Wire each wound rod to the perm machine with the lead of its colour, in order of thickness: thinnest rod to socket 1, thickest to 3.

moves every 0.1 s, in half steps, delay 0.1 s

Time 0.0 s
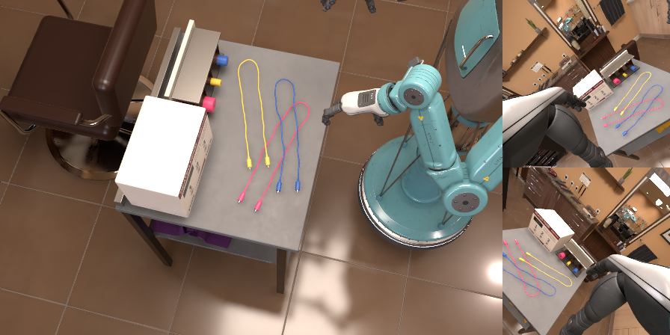C568 R544806486500600500401500512096t515488623i521606624m504606625e583766556 L542801406500600500599500488096t515512623i521394624m504394625e599805365

hold
R500502500 L500502500
R500512500e505530497 L500510500e500510498
R500524500e507554493 L500522500e498522498
R500534500e507568493 L500534500e496534497
R498542500e507570493 L498542500e498542498
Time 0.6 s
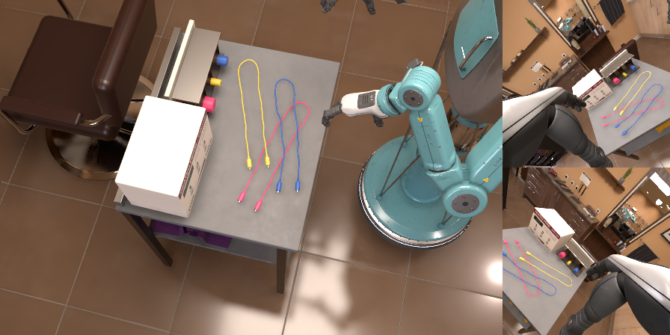C568 R544809487500600500401500512096t515488623i521606624m504606625e584772555 L542804406500600500599500488096t515512623i521394624m504394625e599807364

R500552500e509576494 L500552500e505546497
R500552500e509574494 L500554500e507546497
R500550500e507568493 L500550500e505546497
R500546500e505562495 L500546500e500544498
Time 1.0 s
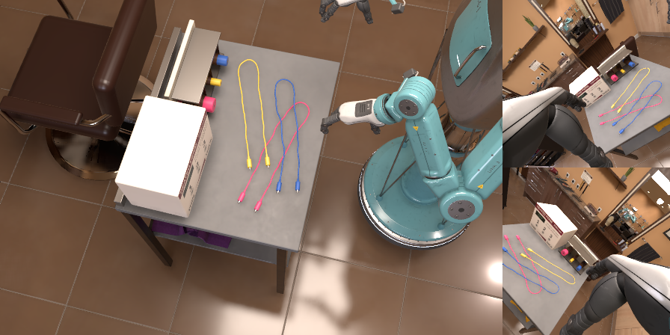C568 R544819486500600500401500511096t515488623i521606624m504606625e586787554 L542814406500600500599500488096t515512623i521394624m504394625e600816364

R500544500e503560494 L500544500e498544498
R500544500e503558494 L500544500e498544500
R500542500e501556494 L500542500e496542499
R500542500e501556494 L500542500e496542499
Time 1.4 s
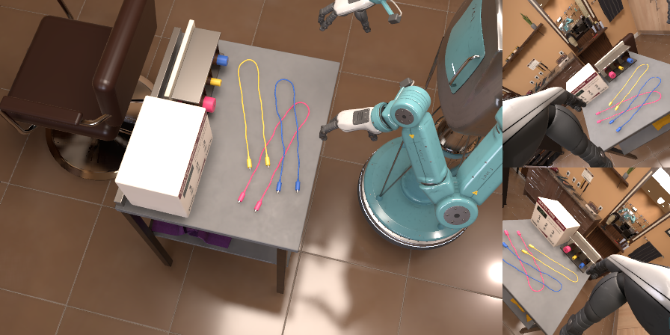C568 R544829487500600500401500512096t515488623i521606624m504606625e586800552 L542824406500600500599500488096t515512623i521394624m504394625e600825363

R500544500e501558494 L500544500e498542498
R500542500e501558494 L500542500e496542499
R500542500e501556494 L500542500e496542499
R500542500e499556494 L500542500e496542499
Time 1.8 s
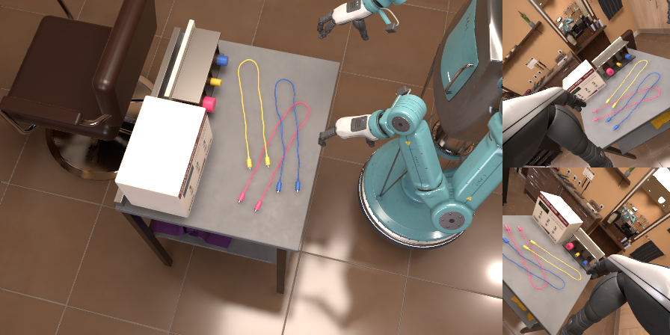C568 R544838487500600500401500511096t515488623i521606624m504606625e587812551 L542833406500600500599500488096t515512623i521394624m504394625e599834363

R500544500e501560492 L500544500e498544500
R500542500e499560492 L500542500e494544499
R500542500e499560492 L498544500500500498500e494544499
R500542500e502560490 L498546500e496544501
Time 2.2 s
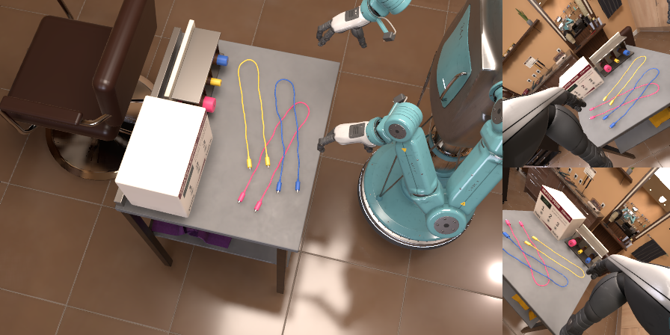C568 R544847487500600500401500512096t515488623i521606624m504606625e587824550 L542842406500600500599500488096t515512623i521394624m504394625e599844363

R500544500e504562489 L498548500500500498500e498544502
R500538500e500562488 L498546502e494544501
R500530498e497560485 L498536502498500498500e483542503
R500518500e499546484 L498522500e487528504
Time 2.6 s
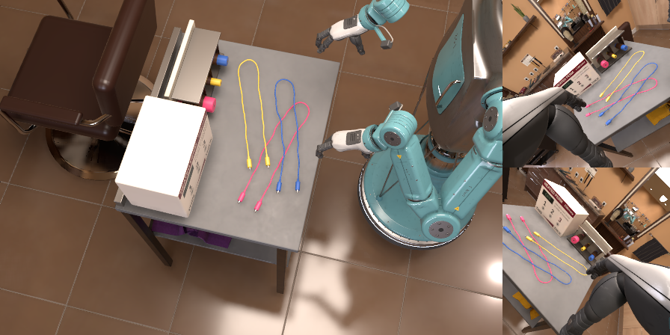C568 R544855487500600500401500511096t515488623i521606624m504606625e587837548 L541852406501600500599499489096t515512623i521394624m504394625e598853363

R500506500e504526487 Le496510501
L500502500
hold
hold
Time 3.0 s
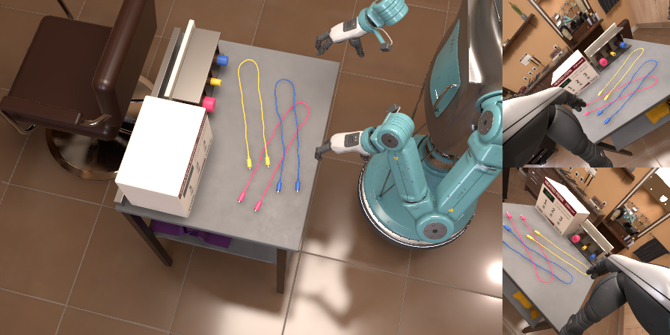C568 R544857486500600500401500511096t515488623i521606624m504606625e587844545 L541854406502600499599498489096t515512623i521394624m504394625e596856363

hold
hold
Rm500498500
Ri498500500m500481499
Ri496500500m500456485
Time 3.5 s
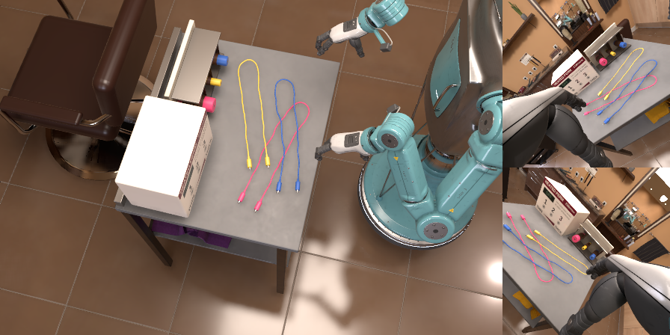C568 R544857486500600500401500512096t515488623i521606624m504606625e588844545 L541854406502600499599498489096t515512623i521394624m504394625e596856363

Ri495500500m501444462
Ri496500500m502456456
Rm502480467
Rm501495485
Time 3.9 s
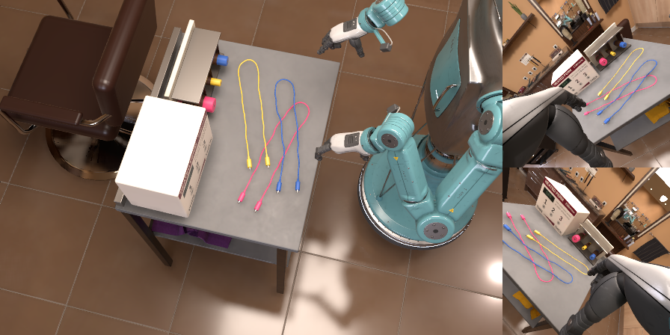C568 R544857486500600500401500512074t515488623i517605624m505549593e588844545 L541854406502600499599498489096t515512623i521394624m504394625e596856363

Rm501498493
Ri499497501m500500495
R498514512494496499500t500506501i500489501
R493538527488490500500t500511502i500484500
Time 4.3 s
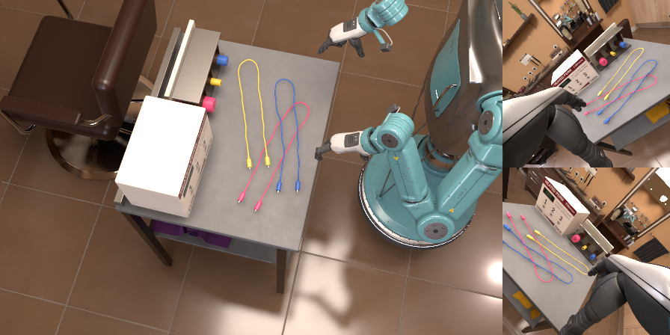C568 R544857486500600500401500512071t515488623i515605624m506543576e588844545 L541854406502600499599498489096t515512623i521394624m504394625e596856363

R488564547480484498500t500512501i500487497
R483582560472480499500t500511500i500489490
R486578558472482499500t500510494i501488483
R490562547478486500500t500511488i501489486
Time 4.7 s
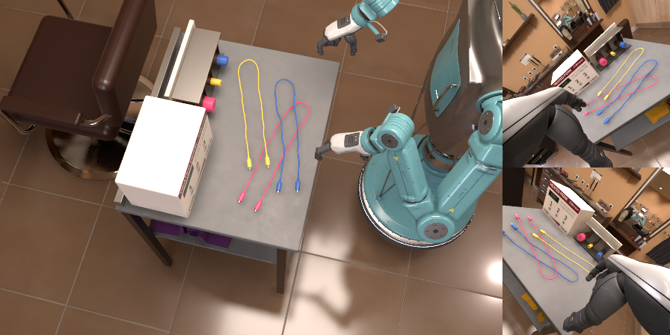C568 R542869494502599487400502501050t515500625i515587622m506544574e602846560 L541854406502600499599498488096t515512623i521394624m504394625e596856363

R493538527486490500500t500512483i501490492
R496516511t501510486i501490498
Rt501511492i500495500
Rt501510497i501495500
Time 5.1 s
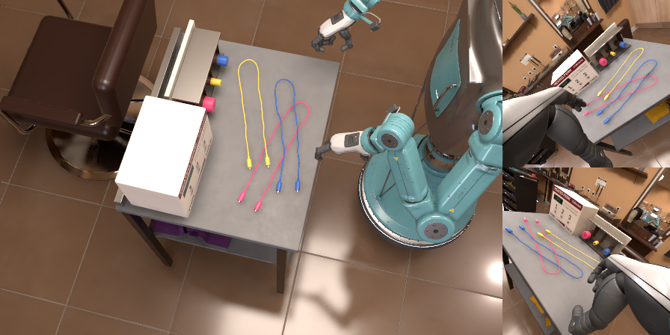C568 R540878501504597476400503493028t516515609i517573608m506544574e611844567 L541854406502600499599498489096t515512623i521394624m504394625e596856363

Rt501509500i500498500
Rt500506498i501492496m500500498
Rt500498500i500497500m500499500
Rt500501500
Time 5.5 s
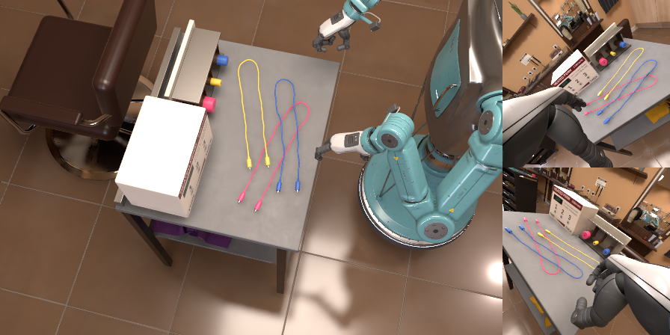C568 R540878501504597476400502493015t517526607i517567607m506544574e611844567 L541854406502600499599498489096t515512623i521394624m504394625e596856363

Rm500500501 B501502500
Rt501503500 B503508499
Rt501508497i502491496m500501499 B506517497
Rt500501500i500500499m500501500 B510526495
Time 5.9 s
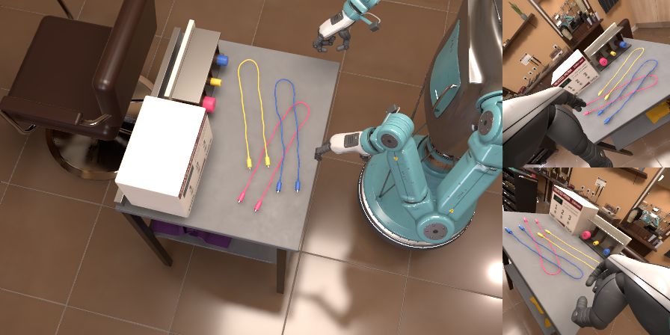C568 R540878500504597476400502493013t517527607i517566608m506543574e611844566 L541854406502600499599498488096t515512623i521394624m504394625e595856362

Ri500502500 B513534494
Ri499505502m500500501 B515541493
B518548492
B520553491
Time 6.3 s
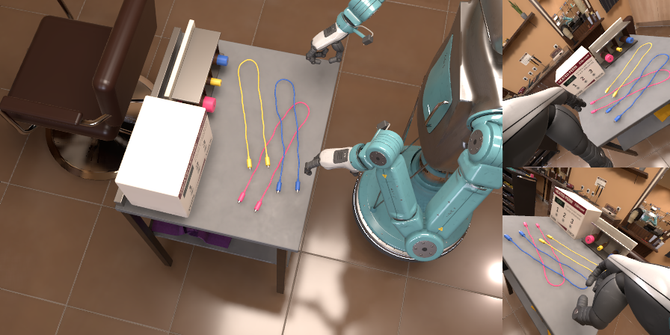C568 R534878488504597476400502495012t517528606i518566607m506544574e606844553 L533854394502600499599498487096t515512623i521394624m504394625e587856349

B522557490
B523561489
B524563488
B525564489
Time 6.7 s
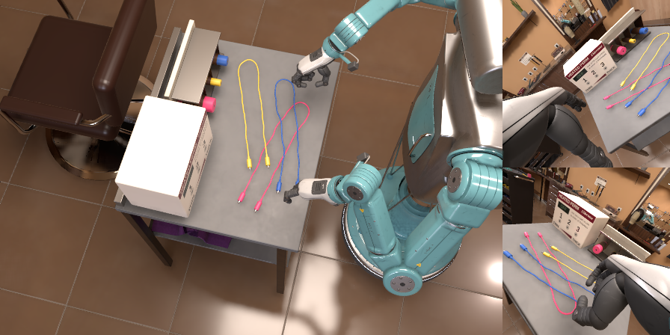C568 R522878468503597476400502498012t517528607i518566608m506544574e597844531 L519854373502600499599498484096t515512623i521394624m504394625e571856328

B525563489
B524561489
B522559489
B520555490
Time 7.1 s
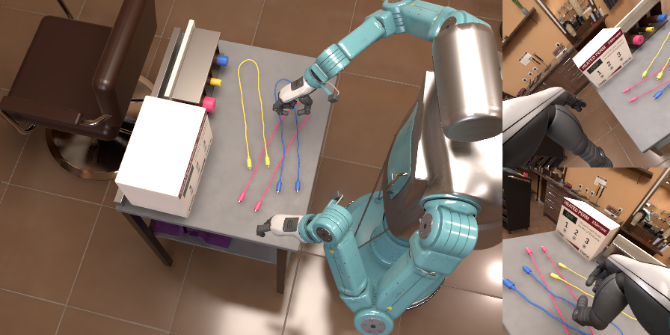C568 R508878445502597476400502502012t517528607i518566608m506544574e585844506 L501855351502600499598498480096t515512623i521394624m504394625e553856304

B519550492
B517544493
B514537493
B511529494
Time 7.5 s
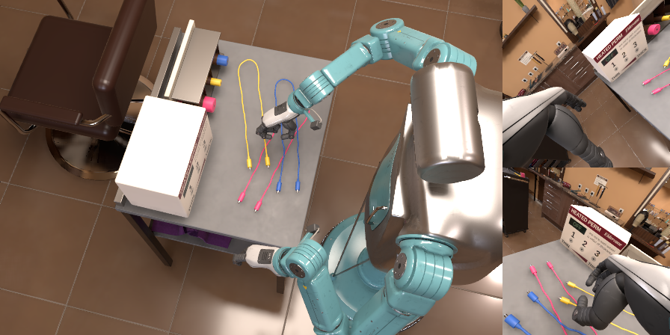C568 R497878427501597476400503504012t517528607i518566608m506544574e575844486 L488855334502600499597498478096t515512623i521394624m504394625e538856285

B508521496
B504512498
hold
hold
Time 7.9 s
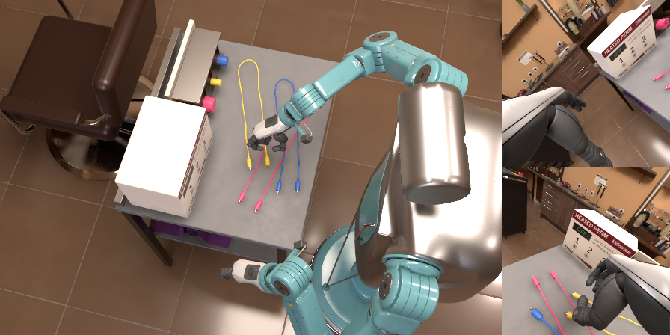C568 R492878420501597476400503506012t517528607i518566608m506544574e571844478 L481855326502600499597498476096t515512623i521394624m504394625e531856277

hold
hold
hold
hold
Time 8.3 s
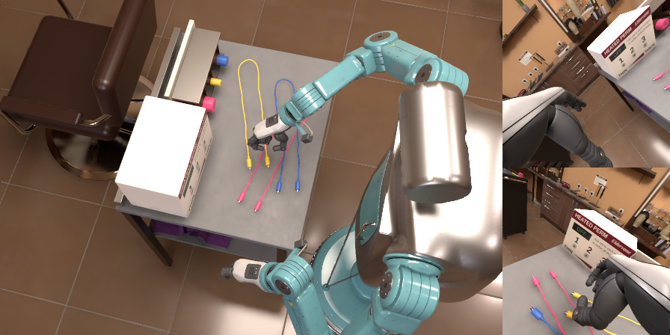C568 R492878420501597476400502506012t517528607i518566608m506544574e571844478 L482855327502600499597498476096t515512623i521394624m504394625e531856277

hold
R498520514494496501500
R495540530486490501500
R492562545480484500500
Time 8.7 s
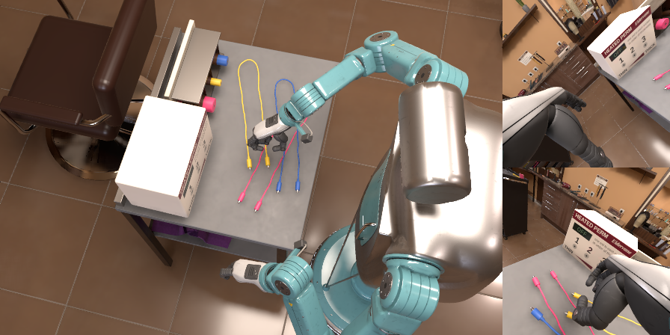C568 R492879421501597474400502504012t517528607i518566608m506544574e572844478 L482855327502600499597498476096t515512623i521394624m504394625e531856277

R491574553475482502500
R491580549475484502500
R491578541477486502500
R494564523485492503500
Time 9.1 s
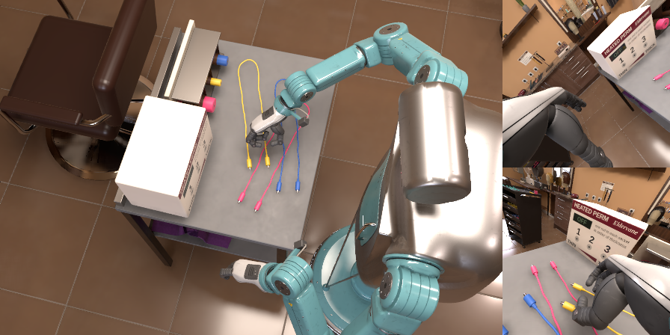C568 R491894430505591459400502492012t517528607i518566608m506544574e578841482 L482855327502600499597498476096t515512623i521394624m504394625e531856277

R497546506493496503500
R501524494
R501508496
hold
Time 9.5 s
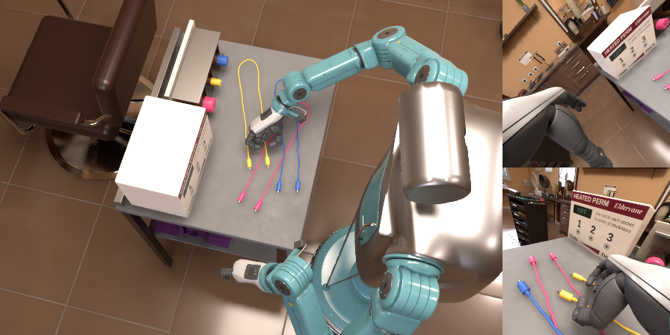C568 R490904433505588453401499488012t517528607i518566608m506544574e577843480 L482855327502600499597498476096t515512623i521394624m504394625e531856277

hold
R499518492500502498500
R499534486
R499544482500502500500
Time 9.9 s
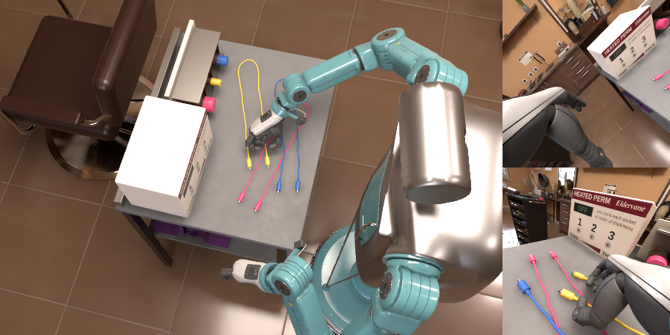C568 R490906431506588453401500489012t517528607i518566608m506544574e577844480 L482854327502600499597498476096t515512623i521394624m504394625e531856277

R499540482
R502526476
R503508474
R503504480
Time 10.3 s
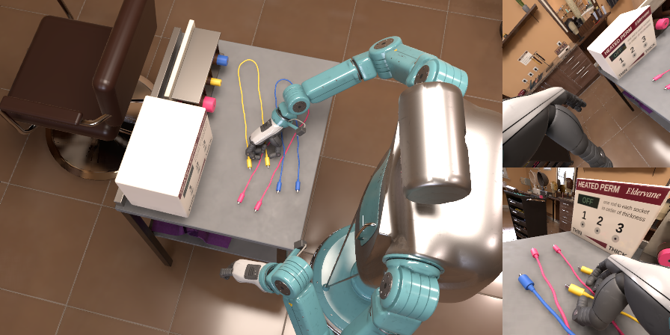C568 R489912427505588453401500489012t517528607i518565607m506544574e576848476 L482854327502600499597498476096t515512623i521394624m504394625e531856277

hold
hold
Ri499502502
hold
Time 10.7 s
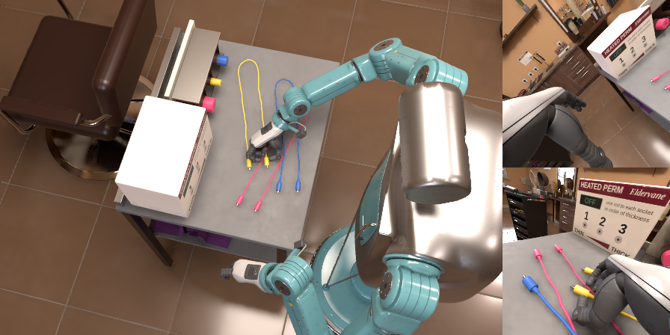C568 R490912426505588453401500489012t517528607i518565607m506544574e576849475 L482855327502600499597498476096t515512623i521394624m504394625e531856277

hold
hold
Ri499503502
hold
R505506497500502498500i499503503
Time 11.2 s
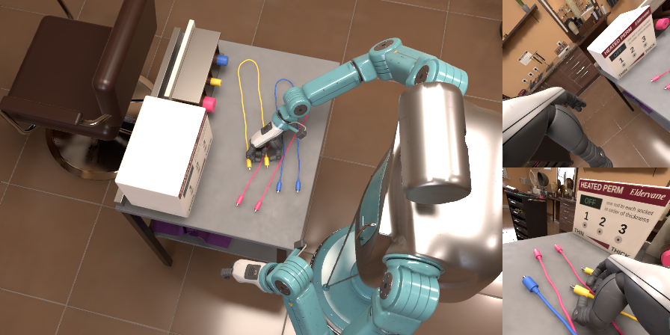C568 R490912426504588453401499489012t517528607i518565607m506544574e576849475 L482855327502600499597498476096t515512623i521394624m504394625e531856277

R505508495500504498500
R505510495i499503503
R505512495
Ri499504503
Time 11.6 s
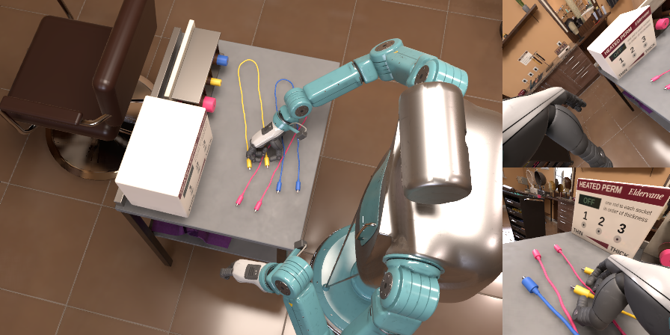C568 R490912426503588453400499492012t517528606i518565607m506544574e577849475 L482854327502600499597498476096t515512623i521394624m504394625e531856277

hold
hold
R505508497t501504500i500498502
R505506497t500505500i500496501
hold
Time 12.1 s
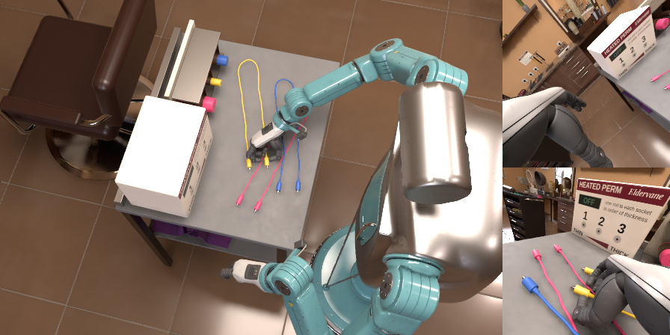C568 R490912426503588453400499491010t518529606i518565607m506544574e577849475 L482855327502600499597498476096t515512623i521394624m504394625e531856277

R505506497t500503500i500501501
hold
Rt500502500
Rt500502500
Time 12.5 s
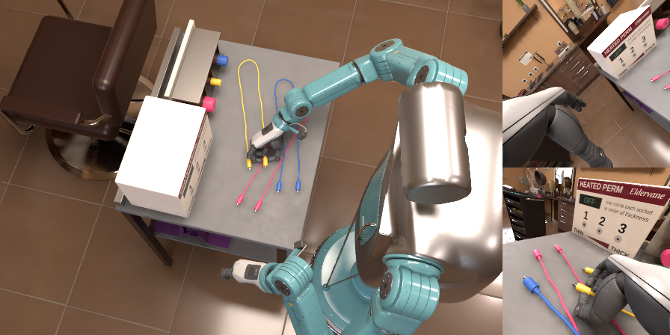C568 R490913425504588453400500491005t518533606i518563607m506544574e577849475 L482854327502600499597498476096t515512623i521394624m504394625e531856277

Rt500502500
Rt500502500
Rt500502500
Rt501504497i501495499m500500499
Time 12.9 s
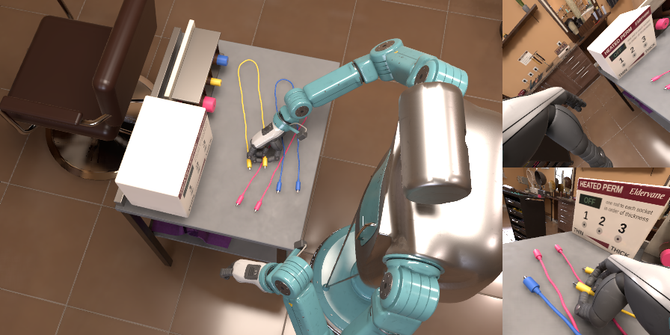C568 R490913425504588453400500491004t518535606i518563607m506544574e577849475 L482854327502600499597498476096t515512623i521394624m504394625e531856277

Rt502514491i503486493m500500497
Rt503522484i504478486
Rt503524483i504477484
Rt502518489i502482489
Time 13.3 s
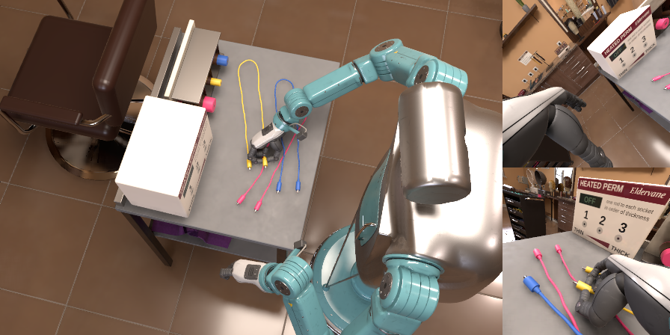C568 R490913425504588453400500491000t518538604i520561606m506544572e577849474 L482855327502600499597498476096t515512623i521394624m504394625e531856277

Rt500503499i500493497m500500501
Rt499491502i499503501m500500502
Rt499489503i499505502
Rt499489502i499507502m500500502
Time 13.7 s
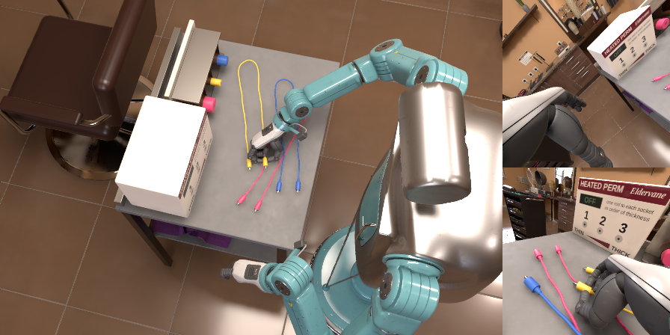C568 R490913425504588453400500491003t518534605i518561606m506544573e577849474 L482854327502600499597498476096t515512623i521394624m504394625e531856277

Rt500491502i499507503
Rt499493502
Ri499502501
Rt499502499i500497499
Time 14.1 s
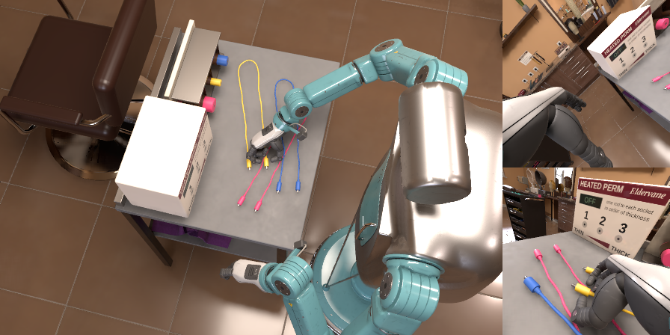C568 R490913425504588453400500491014t518526606i518567608m506544574e577849474 L482854327502600499597498476096t515512623i521394624m504394625e531856277

R502504500t500511497i501490496m500500497
Rt501518493i503483492
Rt501518493i503484492m500500497
Rt499494502i499507503m500500502
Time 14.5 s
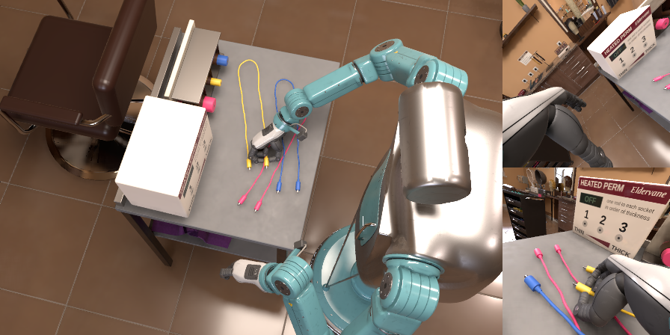C568 R490913425505588453400500491002t518535603i519559605m506544571e577849474 L482855327502600499597498476096t515512623i521394624m504394625e531856277

Rt499491503i499509503
Rt499489504i498510504
Rt499492503i498508503m500500502
Rm500500501
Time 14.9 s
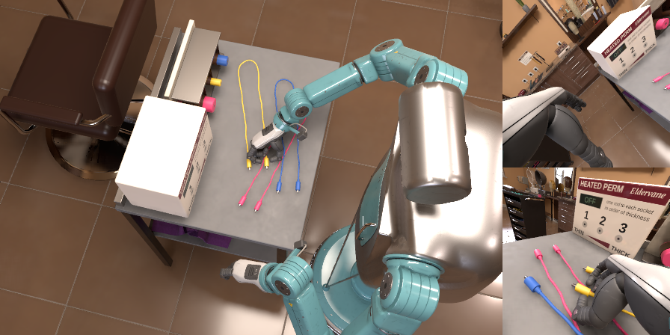C568 R490913425504588453400500491013t518527606i518567608m506544574e577849474 L482854327502600499597498476096t515512623i521394624m504394625e531856277

R501490508
R501470518500502498500
R497446530t500502500i500499500
R497434538500502500500t500504499i500496499
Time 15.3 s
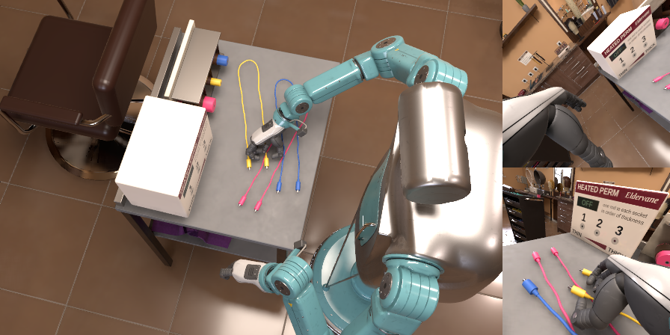C568 R490908428504588453400501492018t517524608i517570609m506543574e577848476 L482855327502600499597498476096t515512623i521394624m504394625e531856277

R499460526500502500500i501496499
R501502506500502500500
R501518496i500499499
Ri500499499
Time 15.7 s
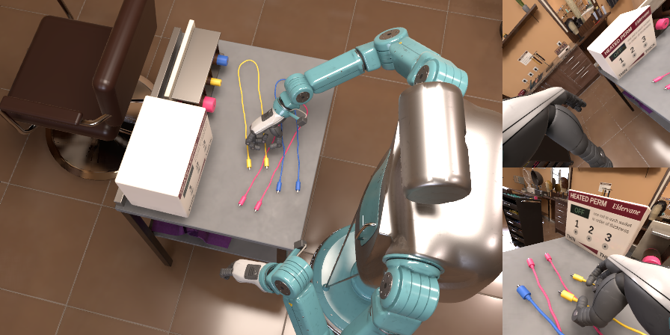C568 R490903431504588453400501493013t517527607i517567608m506543574e579844480 L482855327502600499597498476096t515512623i521394624m504394625e531856277

hold
hold
hold
R497508491500490500500
R497514485500478502500
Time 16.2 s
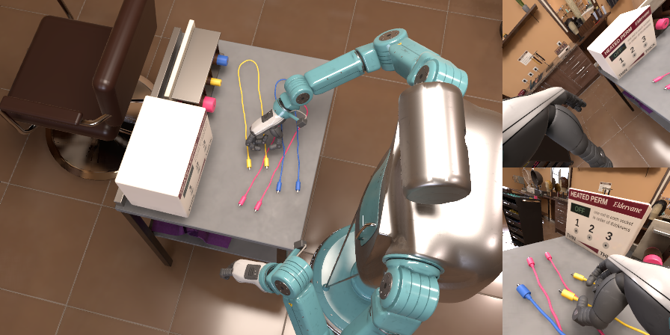C568 R490904431504588453400501493012t517528607i517566608m506543574e579845480 L482854327502600499597498476096t515512623i521394624m504394625e531856277

R497514485500476502500
R499514486500478500500
R499514486500478500500
R499516486500478500500
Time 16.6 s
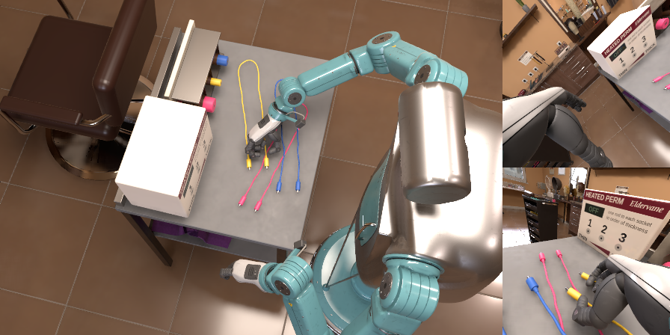C568 R490907428511588454403500476012t517528607i517566608m506543574e574845478 L482854327502600499597498476096t515512623i521394624m504394625e531856277

R499522484500482500500
R500528486500488500500t500502500i500497500
R502524490500492500500t501504500i501495500
R500514498t501504500
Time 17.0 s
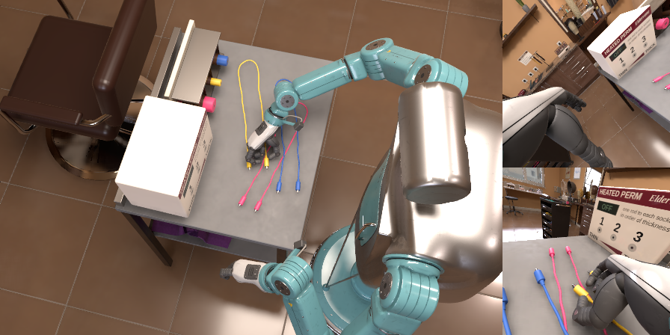C568 R490912425516588456406500465011t517528607i517565608m506543574e570847474 L482855327502600499597498476096t515512623i521394624m504394625e531856277

R500506500t501504500i501495500
Ri500495500
Rt499497500i500495500
Ri500497500
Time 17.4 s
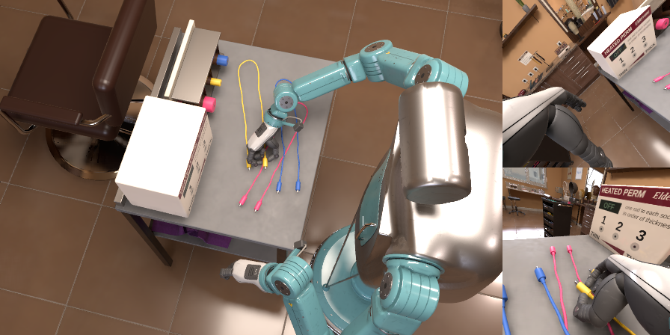C568 R490912425516588456407499464005t518532607i518560608m506543574e569848473 L482854327502600499597498476096t515512623i521394624m504394625e531856277

Rt501510495i502490495m500500498
Rt502522488i504482487m500500497
Rt504530482i506476481m500500497
Rt503524486i505479484m500500497
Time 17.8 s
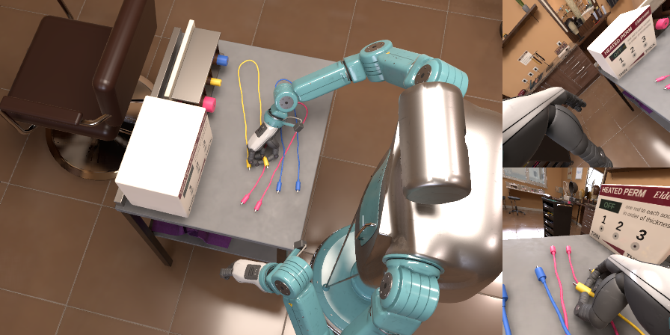C568 R490913425517588456407500464001t518535604i519557607m506544572e569848473 L482855327502600499597498476096t515512623i521394624m504394625e531856277

Rt503519491i504481488m500500497
Rt502515493i503484491m500500497
R498490502500502500500t502512494i503486492m500500497
R497468506500506498500t502516491i504483489m500500497
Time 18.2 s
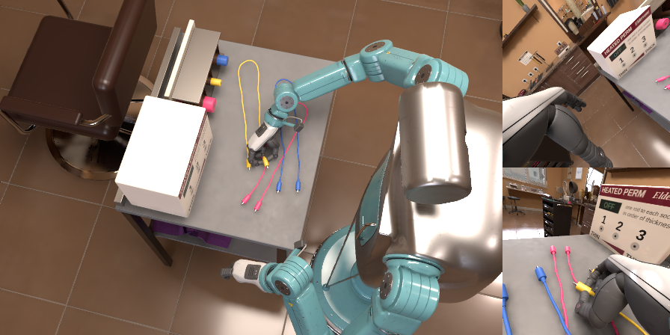C568 R490912425517588456407500464000t518536605i519558608m506544569e569848473 L482854327502600499597498476096t515512623i521394624m504394625e531856277

R495460517497518495500m500500497
R492468535494536491500t501512495i503486492m500500497
R489482549492550486500m500500497e522482524
R487490552490554486500e523484520
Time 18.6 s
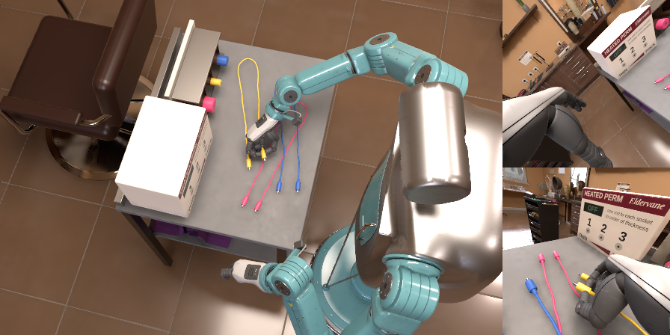C568 R488906430512586451402504482000t518536605i518558608m507544565e572845477 L482854327502600499597498476096t515512623i521394624m504394625e531856277

R487494552490554486500t502512494m500501498
R487494552490554486500
R487492552490556486500
R487494552491556484500
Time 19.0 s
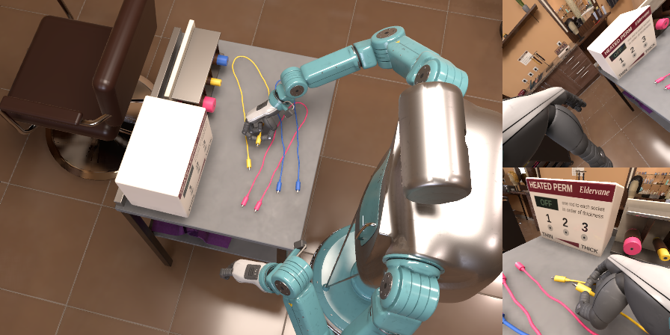C568 R485904441500582443403514520001t517536605i518558608m507545563e576843480 L482855327502600499597498476096t515512623i521394624m504394625e531856277

R489494551493556484500t502514493i503484490
R487492551492556486500
R487492551490556486500t503515492i504483489
R487492551490554486500m500501499
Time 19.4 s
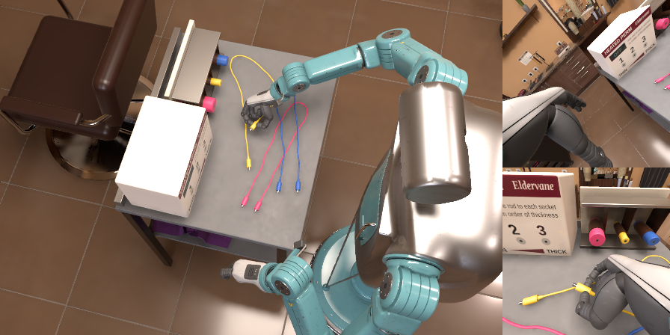C568 R482902451485579441421526555001t517536605i520558608m507545563e579844480 L482855327502600499597498476096t515512623i521394624m504394625e531856277

R487494551491554484500
R487494551493554484500
R487492549493556484500t502514493i503485491
R487492549492556486500t503517491i504482489
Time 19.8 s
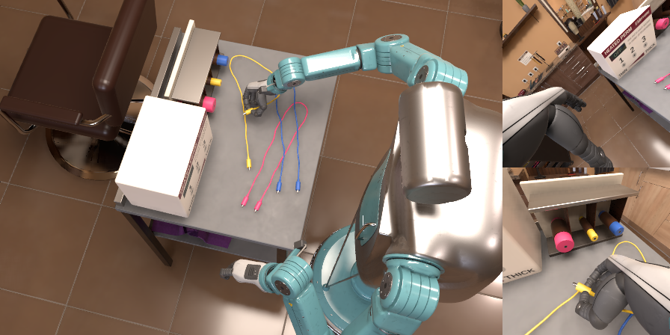C568 R479901462471578445451538579001t517536605i518558608m506546562e578846478 L482855327502600499597498476096t515512623i521394624m504394625e531856277

R487492549490554486500t503519489i504480486m500500501
R485492548490554486500i504480486
R485492548493554484500e457498488
R481494547493554484500t504522486i505478483e449494487
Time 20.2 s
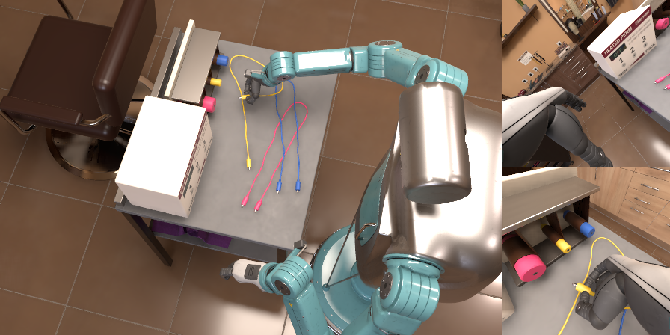C568 R475899473458578453490547588001t517536605i519558608m506546563e573848474 L482855327502600499597498476096t515512623i521394624m504394625e531856277

R474496542494546487500t504524484i505476481e444492484
R464502530495532491500t504522487i505478484
R467504516499516496500t504524484i506476481
R483502505500506498500t504521487i505479484m500500499
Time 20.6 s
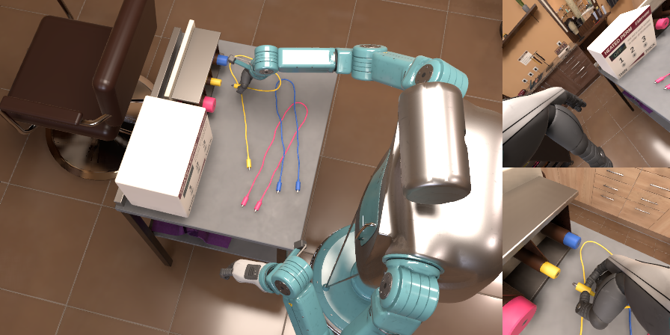C568 R469899481453580463519550584001t517536605i518558608m506546563e562846471 L482855327502600499597498476096t515512623i521394624m504394625e531857277

R496500501t503517490i504482488
Rt503513493i503485491
Rt502512494i503486492
R498502500
